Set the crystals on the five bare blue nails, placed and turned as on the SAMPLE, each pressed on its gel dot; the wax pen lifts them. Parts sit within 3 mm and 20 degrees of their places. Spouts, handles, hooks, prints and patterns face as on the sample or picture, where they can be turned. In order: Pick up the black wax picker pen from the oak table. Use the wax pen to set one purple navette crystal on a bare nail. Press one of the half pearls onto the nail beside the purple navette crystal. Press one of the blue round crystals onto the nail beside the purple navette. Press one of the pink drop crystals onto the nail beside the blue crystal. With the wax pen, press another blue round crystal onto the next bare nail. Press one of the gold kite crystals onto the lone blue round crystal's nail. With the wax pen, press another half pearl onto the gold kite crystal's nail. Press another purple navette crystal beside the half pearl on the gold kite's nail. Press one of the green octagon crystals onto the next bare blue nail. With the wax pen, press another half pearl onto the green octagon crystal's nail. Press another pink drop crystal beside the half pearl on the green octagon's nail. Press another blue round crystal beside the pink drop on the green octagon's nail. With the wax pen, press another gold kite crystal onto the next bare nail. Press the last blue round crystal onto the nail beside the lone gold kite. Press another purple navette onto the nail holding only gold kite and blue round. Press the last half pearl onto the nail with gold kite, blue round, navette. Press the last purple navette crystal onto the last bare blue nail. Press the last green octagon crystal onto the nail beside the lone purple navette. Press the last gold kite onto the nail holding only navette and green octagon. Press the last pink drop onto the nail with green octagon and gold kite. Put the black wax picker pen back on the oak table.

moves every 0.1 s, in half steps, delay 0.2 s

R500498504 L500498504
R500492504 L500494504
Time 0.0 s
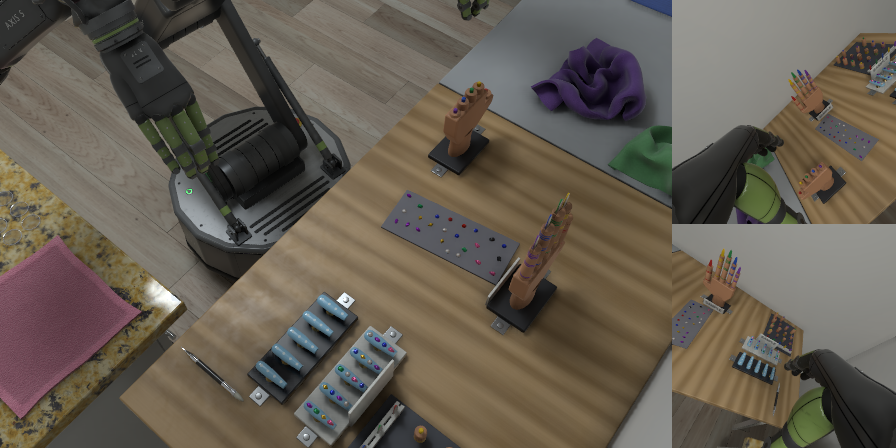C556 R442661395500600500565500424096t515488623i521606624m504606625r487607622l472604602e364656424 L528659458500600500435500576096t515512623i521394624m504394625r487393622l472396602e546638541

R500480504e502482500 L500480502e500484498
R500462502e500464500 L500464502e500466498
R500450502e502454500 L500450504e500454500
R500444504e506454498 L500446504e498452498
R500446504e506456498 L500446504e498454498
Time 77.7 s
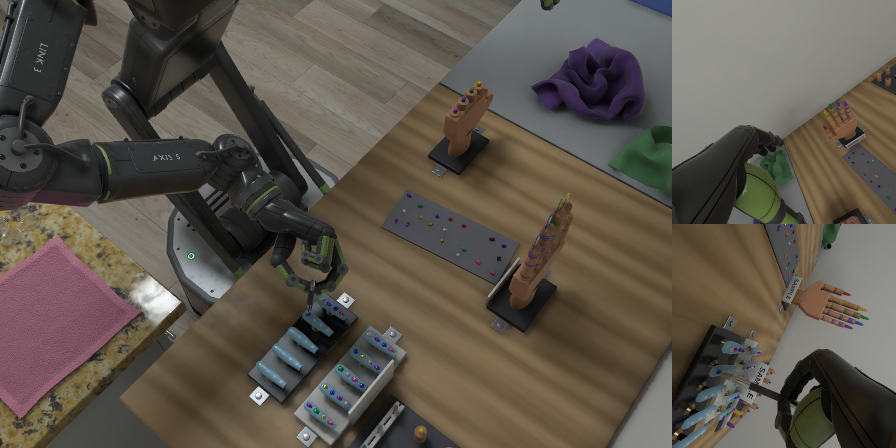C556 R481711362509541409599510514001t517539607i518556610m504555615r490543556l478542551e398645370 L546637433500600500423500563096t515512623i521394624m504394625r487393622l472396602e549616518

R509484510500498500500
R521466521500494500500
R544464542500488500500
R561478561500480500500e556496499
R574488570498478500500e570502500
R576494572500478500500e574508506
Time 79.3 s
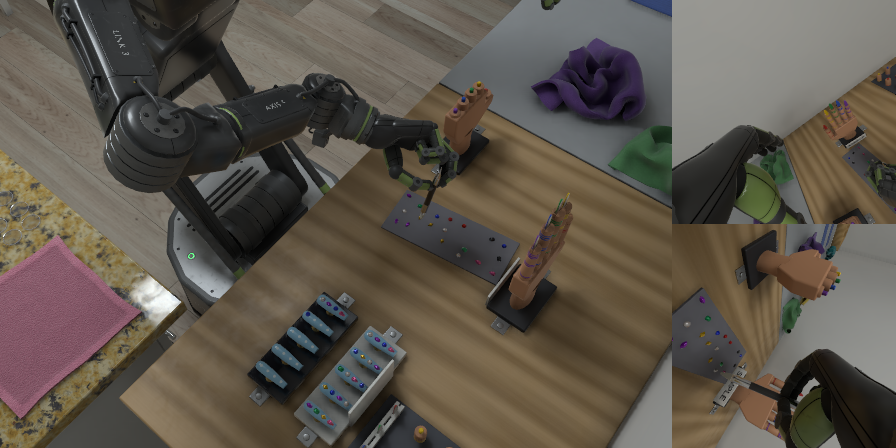C556 R530708406551541425580510560001t517539607i518556610m504555615r490543556l478542551e439648379 L546637433500600500423500563096t515512623i521394624m504394625r487393622l472396602e549616518

R504534508500490500500e506518508
R498526504500494500500e500516504
R498514502e498510502
Re500504502
hold
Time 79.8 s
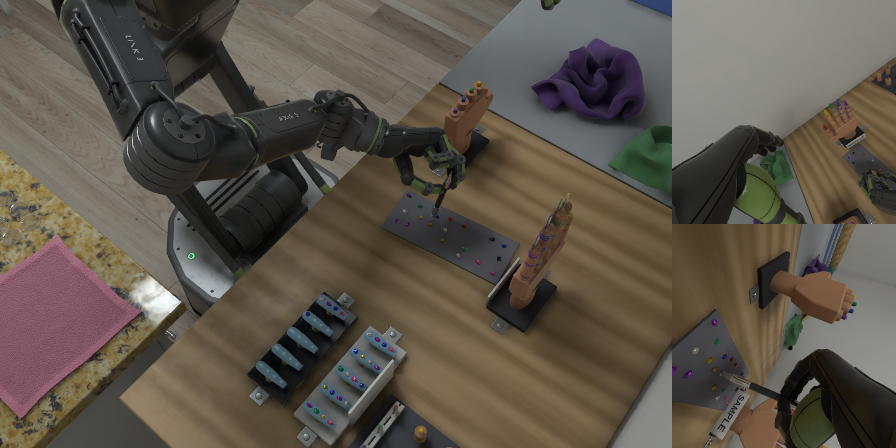C556 R533716409557541429575511566001t517539607i518556610m504555615r490543556l478542551e441653381 L546637433500600500423500563096t515512623i521394624m504394625r487393622l472396602e549616518

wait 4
R496496500
R496496498
hold
hold
hold
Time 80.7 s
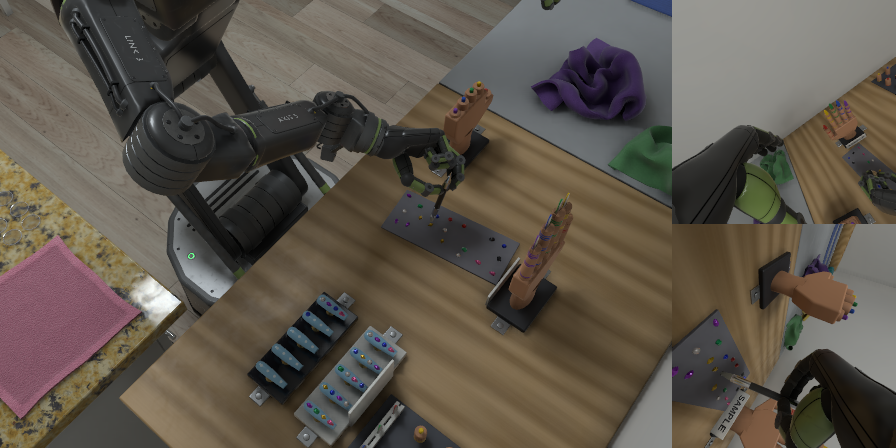C556 R532716408557541429575511565001t517539607i518556610m504555615r490543556l478542551e440653381 L546637433500600500423500563096t515512623i521394624m504394625r487393622l472396602e549616518

R500504502
R500508504
R500510504
R498506502
R498492500
R498480500
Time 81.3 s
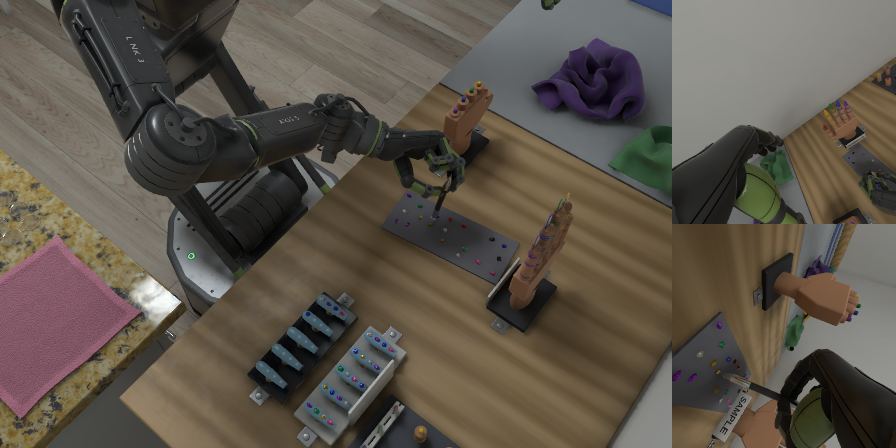C556 R533718409557541429575511565001t517539607i518556610m504555615r490543556l478542551e441654382 L546637433500600500423500563096t515512623i521394624m504394625r487393622l472396602e549616518

R498480500
hold
hold
hold
R494470494500506498500e504478496
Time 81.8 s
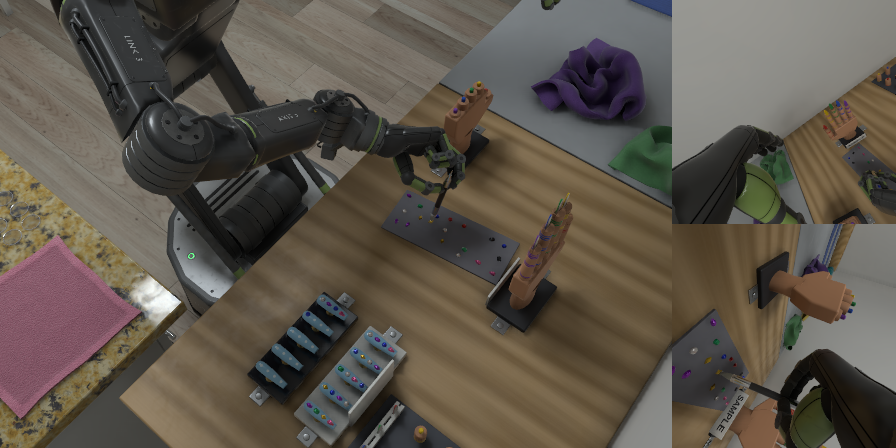C556 R533715409557541429575511566001t517539607i518556610m504555615r490543556l478542551e440653381 L546637433500600500423500563096t515512623i521394624m504394625r487393622l472396602e549616518

R485446483500514498500
R466444464500526500500
R447460447500534500500
R436478435500538500500e465492482
R432492432500538500500e465500486
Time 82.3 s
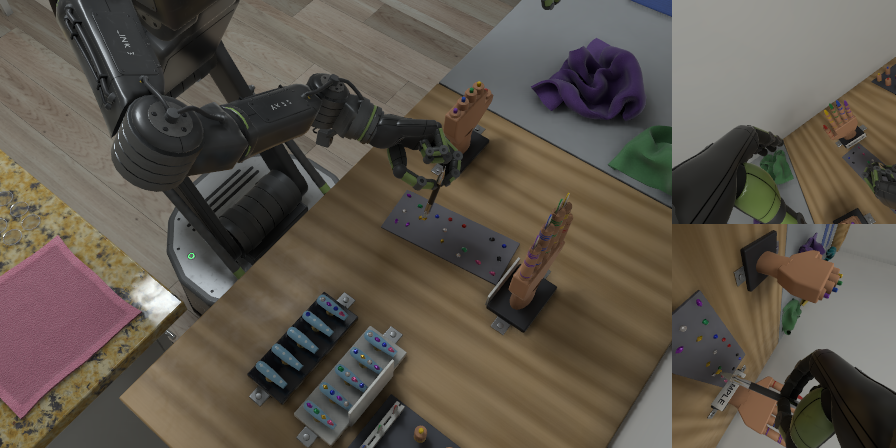C556 R525705401544541420585510552001t517539607i518556610m504555615r490543556l478542551e437647378 L546637433500600500423500564096t515512623i521394624m504394625r487393622l472396602e549616518

R430498430500538500500e463500486
R432498432498538500500
R432498432498540500500
R432500432500540500500
R430498432500538500500e463498490
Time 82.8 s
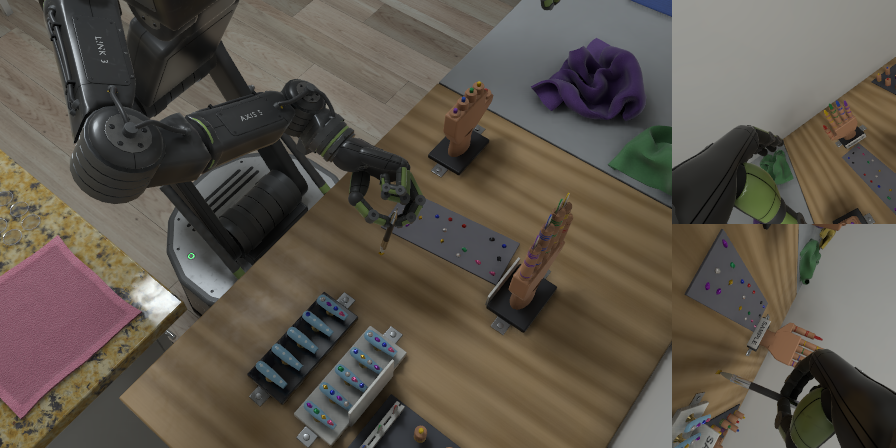C556 R506705381513541410598510518001t517539607i518556610m504555615r490543556l478542551e426648374 L546637433500600500423500564096t515512623i521394624m504394625r487393622l472396602e549616518

R432496434500536500500e468492492
R439500437500534500500e470496494
R445502445498532502500
R454508456498526502500
R464512466500520500500
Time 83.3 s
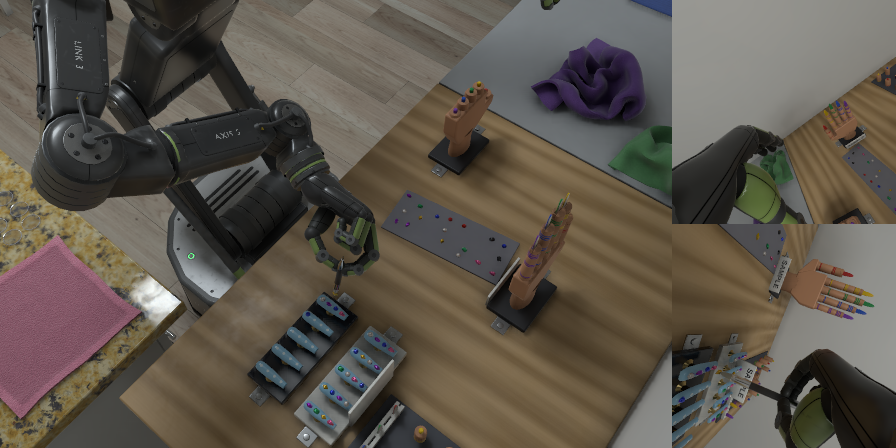C556 R488705363483541411598510486001t517539607i518556610m504555615r490543556l478542551e416647372 L546637433500600500423500564096t515512623i521394624m504394625r487393622l472396602e549616518

R477516479500516500500
R489516491500512500500
R496508498
hold
hold
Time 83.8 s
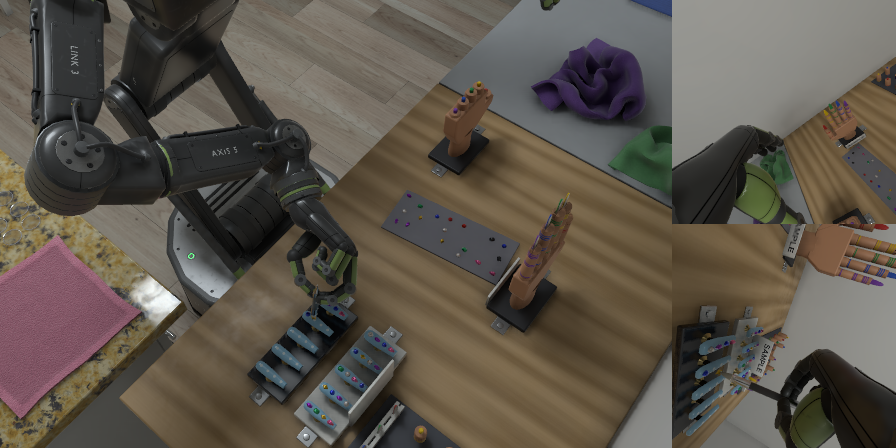C556 R482709358471542414596510473001t517539607i518556610m504555615r490543556l478542551e414649372 L546637433500600500423500563096t515512623i521394624m504394625r487393622l472396602e549616518

hold
R500498502
R500500502
R500506504
R500508504
R500508504
R500504502
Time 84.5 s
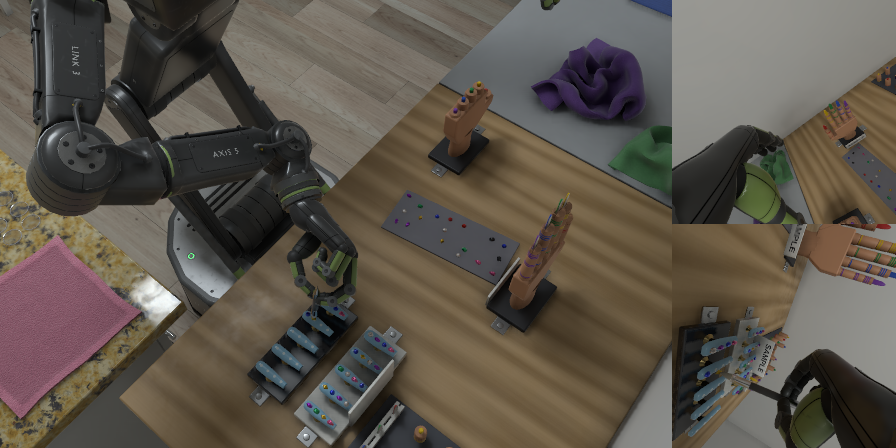C556 R482710358471542414596510473001t517539607i518556610m504555615r490543556l478542551e415650372 L546637433500600500423500564096t515512623i521394624m504394625r487393622l472396602e549616518

hold
hold
R505484512500498500500
R513466525500494500500e512482497
R531464550500486500500e528482500
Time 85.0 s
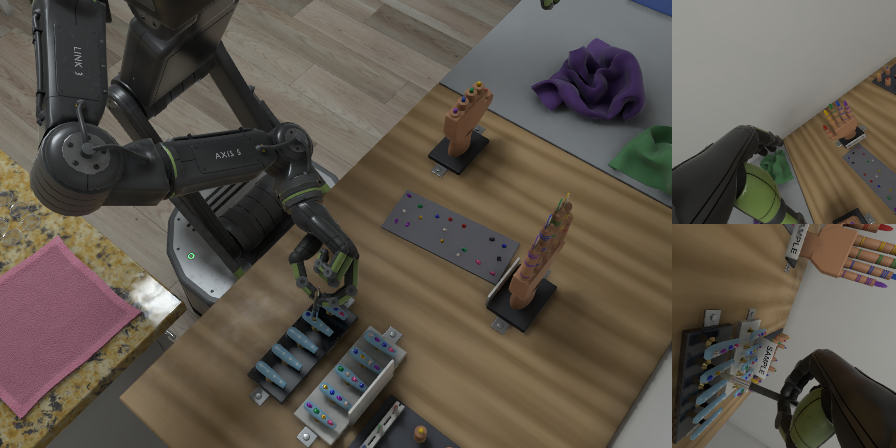C556 R483710359472541414596510473001t517539607i518556610m504555615r490543556l478542551e416651372 L546637433500600500423500563096t515512623i521394624m504394625r487393622l472396602e549616518

R546476574500476500500
R555488585500474500500
R557496587500474500500
R555498585500472500500e557510521
R555498585500472500500e559504523
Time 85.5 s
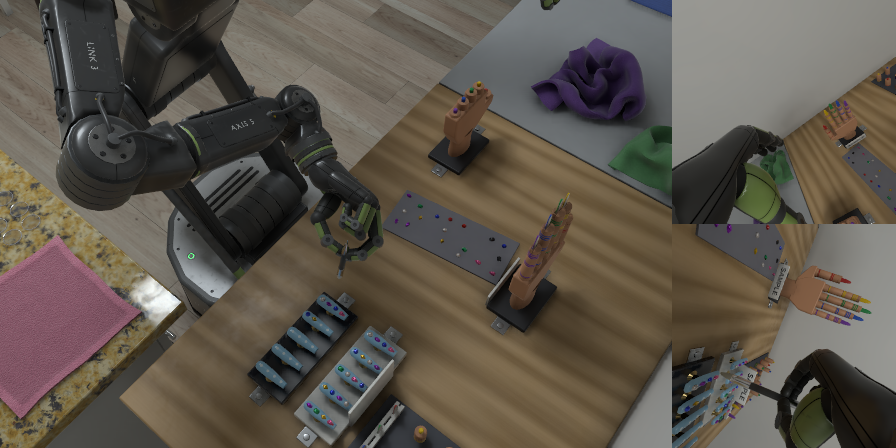C556 R494705375487542410599510490001t517539607i518556610m504555615r490543556l478542551e423649374 L546637433500600500423500563096t515512623i521394624m504394625r487393622l472396602e549616518

R555498585500474500500e557506525
R553498585500474500500e554510527
R551498583500474498500e552506527
R550502581500474498500
R544512570500476500500
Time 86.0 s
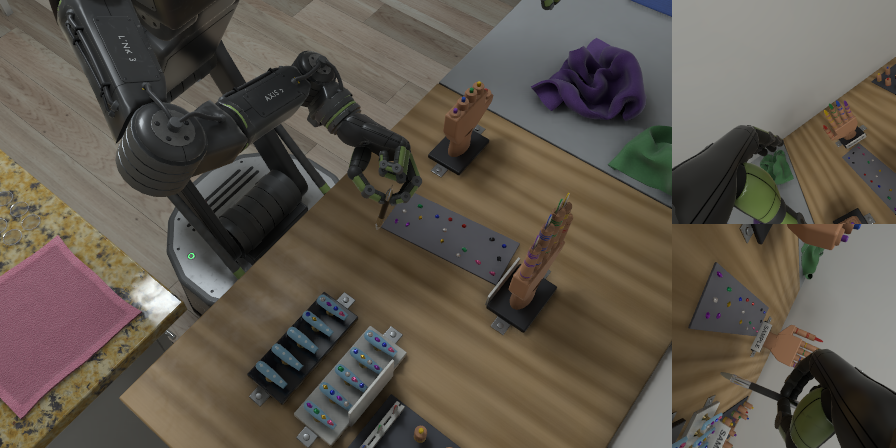C556 R511705400512541410598510518001t517539607i518556610m504555615r490543556l478542551e442652382 L546637433500600500423500563096t515512623i521394624m504394625r487393622l472396602e549616518

R535524556500478500500
R522536539500482500500
R511540521500486500500
R503534510502488500500e500510504
R498524504502492500500
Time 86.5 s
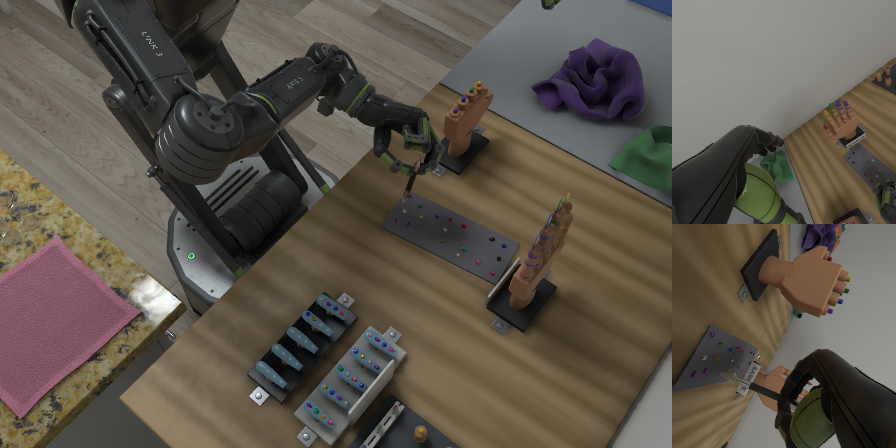C556 R521713414528541413593511535001t517539607i518556610m504555615r490543556l478542551e448658388 L546637433500600500423500563096t515512623i521394624m504394625r487393622l472396602e549616518

R498510502
R498502500500498500500
R498498500
hold
hold
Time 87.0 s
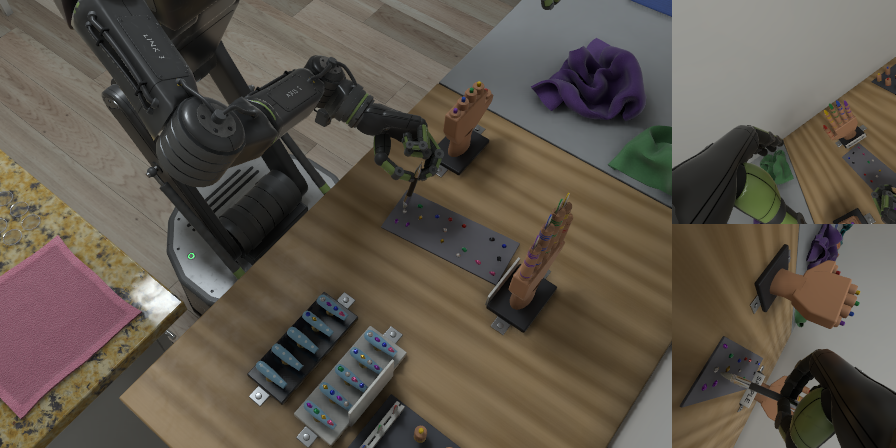C556 R521716414532541415591511539001t517539607i518556610m504555615r490543556l478542551e448658388 L546637433500600500423500563096t515512623i521394624m504394625r487393622l472396602e549616518

R498502500
R498506502
R498508502
hold
R498492500
R498480500
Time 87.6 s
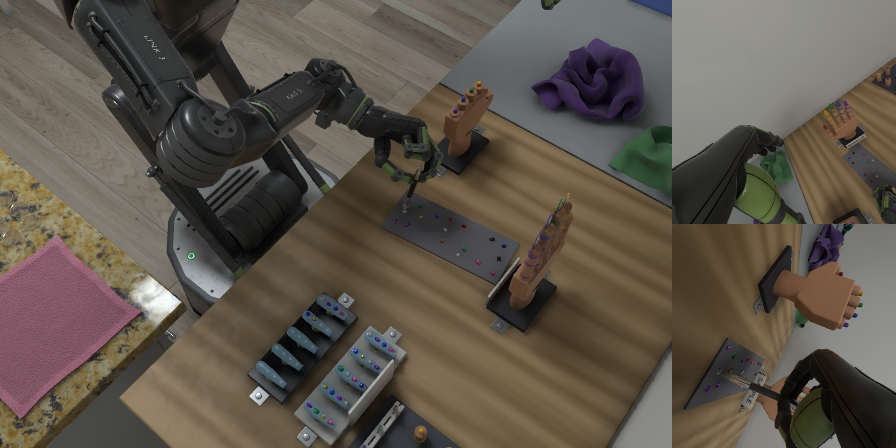C556 R521718414532541415591511539001t517539607i518556610m504555615r490543556l478542551e448659388 L546637433500600500423500564096t515512623i521394624m504394625r487393622l472396602e549616518

R498480500
hold
hold
hold
R493468490500502498500
R485442477500506498500e487464479
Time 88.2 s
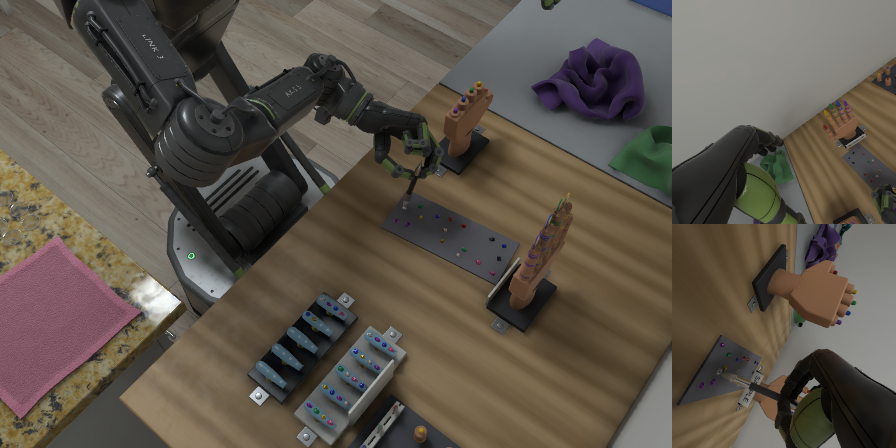C556 R521715414532542415591511539001t517539607i518556610m504555615r490543556l478542551e448658388 L546637433500600500423500564096t515512623i521394624m504394625r487393622l472396602e549616518

R469444450500510500500e468456466
R452464424500512500500e444464457
R443482411500512500500e425472454
R441494407500512500500e420480460
R441498407500512500500e420478466
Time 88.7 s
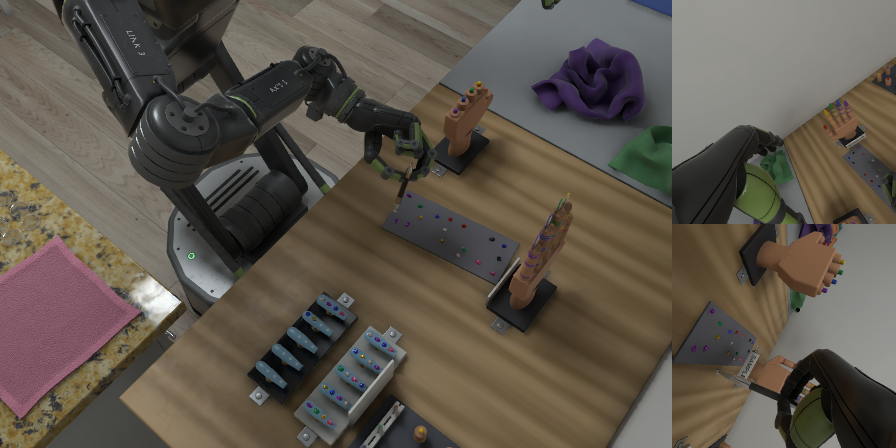C556 R513705402525541413594510532001t517539607i518556610m504555615r490543556l478542551e436649378 L546637434500600500423500563096t515512623i521394624m504394625r487393622l472396602e549616518

R441500409498512500500
R443496407498514500500
R443498411500514500500
R447498417500512500500e431482490
R452502426498510500500e444482493
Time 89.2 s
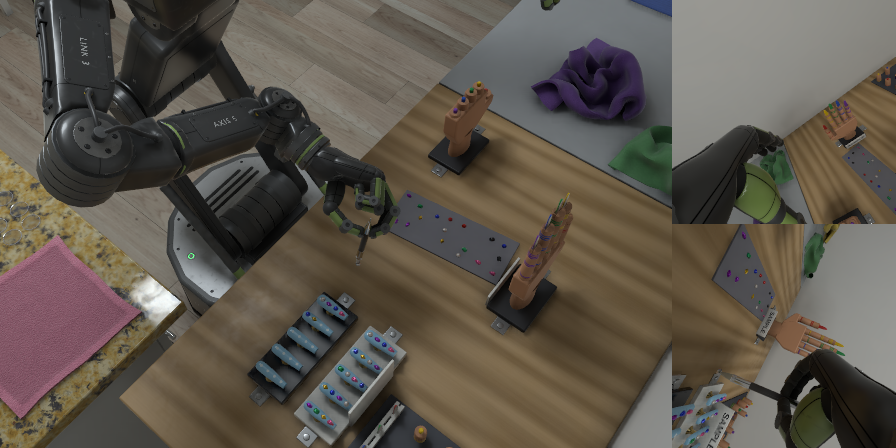C556 R497704376515541410597510521001t517539607i518556610m504555615r490543556l478542551e413644371 L546637433500600500423500564096t515512623i521394624m504394625r487393622l472396602e549616518

R461506440498508500500
R469512454500506502500
R480516471500506500500
R489518487500504500500
R496512498
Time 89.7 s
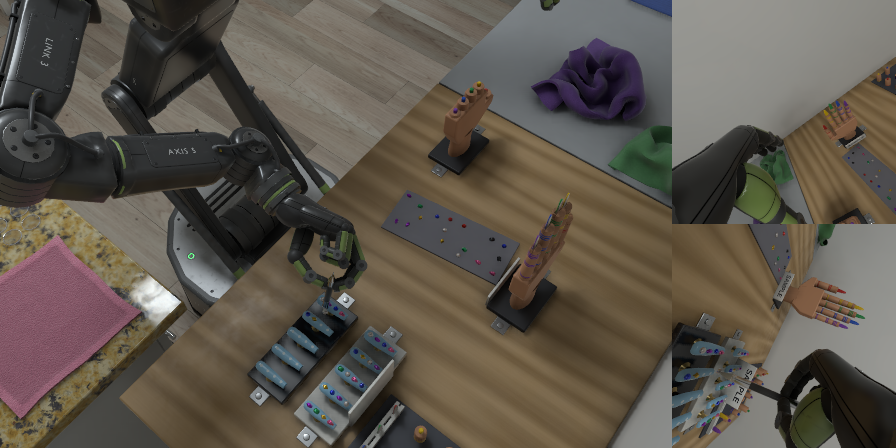C556 R487706359508541409599510514001t517539607i518556610m504555615r490543556l478542551e402642370 L546637433500600500423500563096t515512623i521394624m504394625r487393622l472396602e549616518

hold
hold
R500496502
hold
hold
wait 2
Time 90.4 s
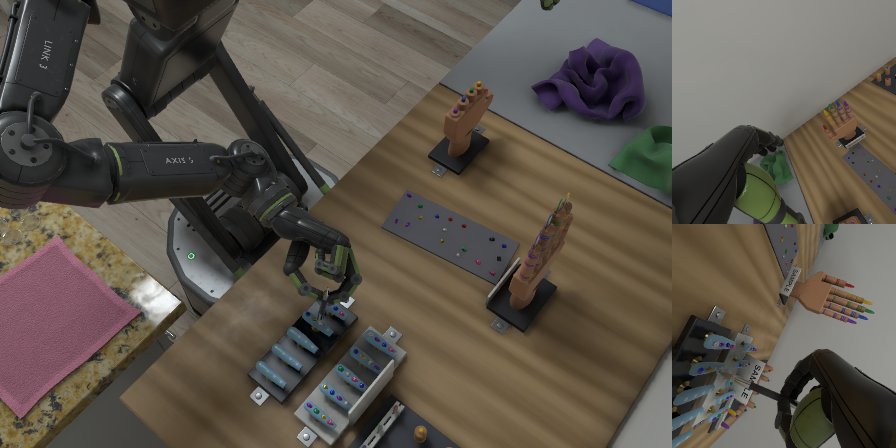C556 R486709357506541409599510512001t517539607i518556610m504555615r490543556l478542551e402643370 L546637433500600500423500564096t515512623i521394624m504394625r487393622l472396602e549616518

R500498504
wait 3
R500500502
R500504502
R500506502
R500506504
R500504504
